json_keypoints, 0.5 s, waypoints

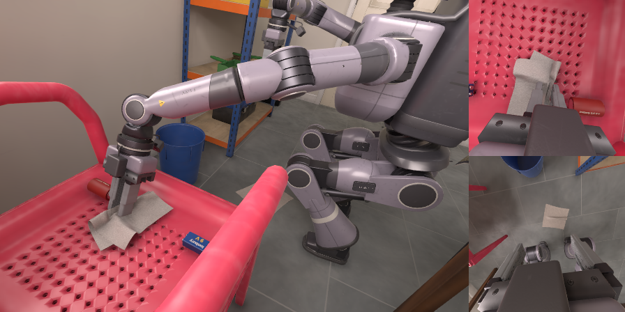R 402 32 667, 0 0 -100, 0 -100 0, 94. L 468 700 451, -2 41 -91, 100 -6 -4, 20. Camera 151 941 842, 28 -79 -54, -89 -42 15
{"right": {"points": [402.1, 32.5, 787.4, 402.1, 89.5, 667.4, 402.0, -24.5, 667.4]}, "left": {"points": [470.1, 650.9, 560.7, 488.0, 698.9, 450.4, 448.4, 701.2, 452.1]}}

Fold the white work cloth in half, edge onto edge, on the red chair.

{"right": {"points": [402.1, 32.4, 787.1, 402.1, 89.4, 667.1, 402.1, -24.6, 667.1]}, "left": {"points": [487.6, 650.2, 606.8, 505.6, 698.2, 496.5, 466.0, 700.5, 498.2]}}
